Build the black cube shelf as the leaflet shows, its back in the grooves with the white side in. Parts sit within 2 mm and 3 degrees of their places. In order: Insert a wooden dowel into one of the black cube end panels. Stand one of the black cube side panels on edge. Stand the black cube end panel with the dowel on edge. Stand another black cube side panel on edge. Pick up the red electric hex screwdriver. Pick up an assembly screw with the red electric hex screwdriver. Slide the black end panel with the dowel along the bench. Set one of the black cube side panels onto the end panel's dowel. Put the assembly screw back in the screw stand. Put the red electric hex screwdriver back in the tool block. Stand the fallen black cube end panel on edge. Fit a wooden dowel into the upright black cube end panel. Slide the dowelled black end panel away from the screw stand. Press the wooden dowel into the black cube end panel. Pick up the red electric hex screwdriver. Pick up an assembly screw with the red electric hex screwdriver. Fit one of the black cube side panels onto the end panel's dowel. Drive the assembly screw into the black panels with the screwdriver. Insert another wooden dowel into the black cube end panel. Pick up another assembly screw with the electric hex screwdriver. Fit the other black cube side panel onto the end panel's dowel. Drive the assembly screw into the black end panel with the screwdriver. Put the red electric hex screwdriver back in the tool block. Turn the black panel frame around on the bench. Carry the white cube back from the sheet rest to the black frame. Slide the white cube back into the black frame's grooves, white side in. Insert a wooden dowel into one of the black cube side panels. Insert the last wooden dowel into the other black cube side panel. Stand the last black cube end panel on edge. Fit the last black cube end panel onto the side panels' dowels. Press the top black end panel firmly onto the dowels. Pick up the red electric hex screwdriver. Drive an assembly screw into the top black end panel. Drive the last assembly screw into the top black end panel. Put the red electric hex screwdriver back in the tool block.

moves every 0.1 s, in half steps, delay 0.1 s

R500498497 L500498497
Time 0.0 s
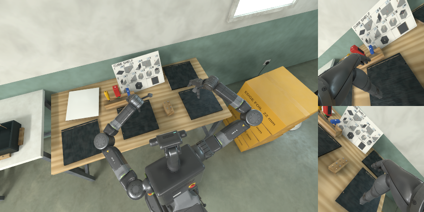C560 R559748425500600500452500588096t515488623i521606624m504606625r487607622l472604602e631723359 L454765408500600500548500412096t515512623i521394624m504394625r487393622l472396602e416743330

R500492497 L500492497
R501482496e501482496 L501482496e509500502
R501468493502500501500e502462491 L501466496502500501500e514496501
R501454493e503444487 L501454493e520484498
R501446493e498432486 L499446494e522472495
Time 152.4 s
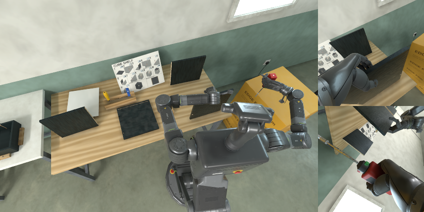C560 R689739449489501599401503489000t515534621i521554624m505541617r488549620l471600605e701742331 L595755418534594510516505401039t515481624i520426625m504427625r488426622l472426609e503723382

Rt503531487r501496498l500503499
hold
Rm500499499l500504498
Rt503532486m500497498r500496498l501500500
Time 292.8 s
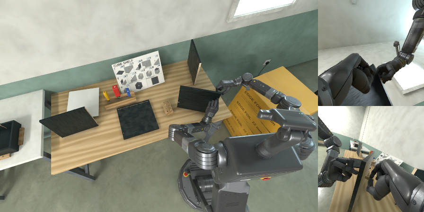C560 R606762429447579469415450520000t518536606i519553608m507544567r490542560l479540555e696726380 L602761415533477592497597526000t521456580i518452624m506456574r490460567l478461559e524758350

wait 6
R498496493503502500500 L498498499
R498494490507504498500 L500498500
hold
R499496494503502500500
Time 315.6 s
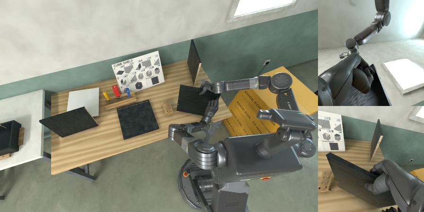C560 R574755429465594498517508598017t515530625i521562625m504561625r488562622l472565609e659682388 L602761416533477591496597526000t521456580i517449625m506456574r490460567l478461559e524758350

Ri500495500m500495500r500495500l501494500 Li496492501
Ri500494500m500494500r500495500l500494500
R500498497i500496500m500494500r500495500l500494500
Rt501518495i500493497m500497498r500495500 Li496493501
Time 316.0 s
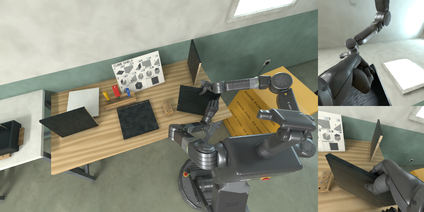C560 R574755429465594498517508598013t515528625i521557626m504555626r488556622l472557610e659682388 L602761416533477592496597526000t521456580i517449625m506456574r490460567l478461559e524758350

Rt504536485i499486493m501494495
Rt507549472i498478487m501489492r501493497
Rt506546473i498476487m501487492r501490495l501497499
Rt506546474i498474487m501485493l501496499 Li497494501
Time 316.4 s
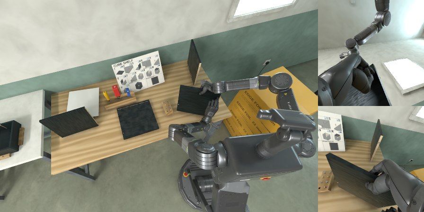C560 R574755429465594498517508598009t516532624i521556625m504555625r487554623l472554610e659682388 L602761416533477592496597526000t521456580i517449625m506456574r490460567l478461559e524758350

hold
hold
Rt505546473m496486492
Li497495500
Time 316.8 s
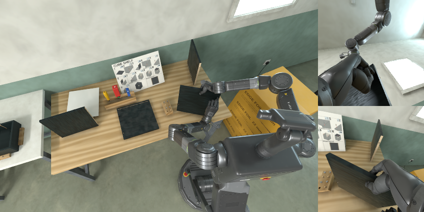C560 R574755429465594498517508598008t516531624i521555625m509554625r487553622l473552609e659682388 L602761416533477592496597526000t521456580i517449625m506456574r490460567l478461559e524758350

hold
Rm504488493
hold
hold
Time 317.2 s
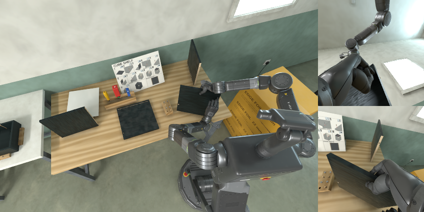C560 R573755429465594498516508598008t515532624i521555625m501554625r486553622l472552610e659682388 L602761416533477591496597526000t521456580i517450625m506456574r490460567l478461559e524758350

hold
hold
L498498499500500500500
L498498499500500503500e499492507
L498496499502500504500
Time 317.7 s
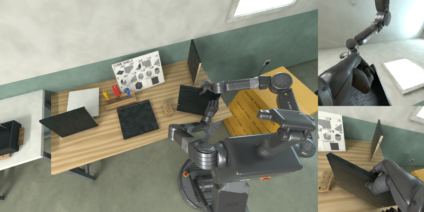C560 R574755429465594498516508598008t516532624i521556625m504555625r486553622l472552610e659682388 L602761416534477591495597526000t521456580i517450625m506456574r490460567l478461559e523758350

L500496500502500504500
hold
Rt505546474m501487493r503490495
hold
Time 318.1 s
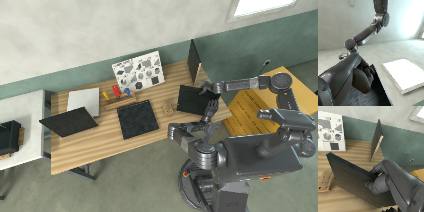C560 R573755429465594498516508598008t515532624i521556625m504555625r486553622l472552610e659682388 L602761416534477591493596526000t521456580i517451625m506456574r490460567l478461559e523756351

hold
Li497493501
L500496497
Li497492501
L501496496
L501498496
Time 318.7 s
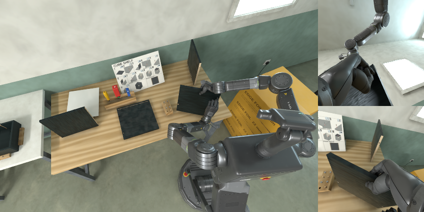C560 R573755429465594498516508598008t516532624i521556625m503555625r488553622l472552610e659682388 L602761416534477591493596526000t521456580i517451625m506456574r490460567l478461559e522756351

L499498494
L499496494
L499496494i496492501
hold
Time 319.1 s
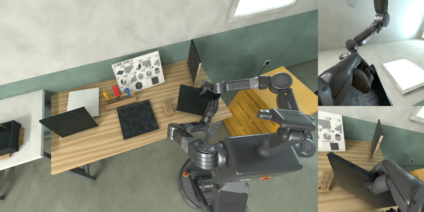C560 R573755429465594498517508598008t516532624i521556625m503554625r488553622l472552609e659682388 L602761415534477591493596526000t521456580i517451625m506456574r490460567l478461559e522756351

hold
hold
L501498498508500499500
L501500498515500497500i496492501
hold
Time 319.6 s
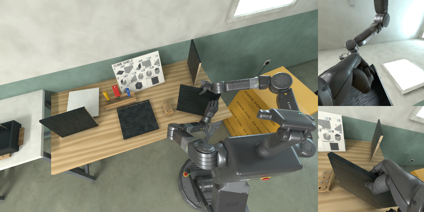C560 R573755429465594498517508598008t516532624i521556625m503554625r488553622l472552609e659682388 L602761415534477591493596526000t521456580i517451625m506456574r490460567l478461559e522756351

L501498498507500498500
L501496498
hold
hold
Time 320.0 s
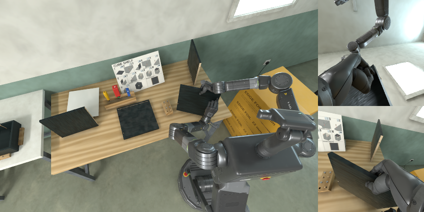C560 R573755429465594498517508598008t516532624i521556625m503554625r488553622l472552609e659682388 L602761415534470589495594533000t521456580i517451625m506456574r490460567l478461559e525757351

L503498500508500499500i496491501
L503500500515500497500
hold
Rt503545474r501491495l502498499 L501498498
